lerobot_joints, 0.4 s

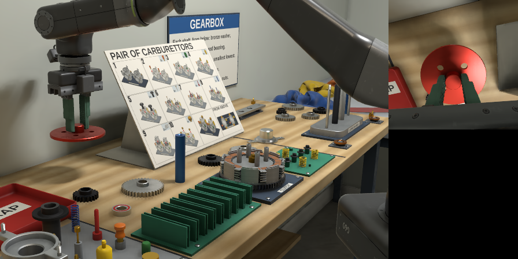R joints 29 65 35 0 79 19, 662 -401 111, 1 0 -100, -74 -67 -1, 27. Torso joints 499. Base. Camera 544 720 394, -12 -96 -26, -99 12 1
{"j1.pos": 28.6, "j2.pos": 65.3, "j3.pos": 34.7, "j4.pos": 0.3, "j5.pos": 79.4, "j6.pos": 19.2, "grip.pos": 25, "t1.pos": 498.9, "forward.pos": 0.0, "left.pos": 0.0, "turn_left.pos": 0.0}

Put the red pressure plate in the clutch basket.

{"j1.pos": 29.8, "j2.pos": 54.4, "j3.pos": 46.9, "j4.pos": 0.4, "j5.pos": 78.3, "j6.pos": 15.9, "grip.pos": 15, "t1.pos": 499.0, "forward.pos": 0.0, "left.pos": 0.1, "turn_left.pos": 0.0}
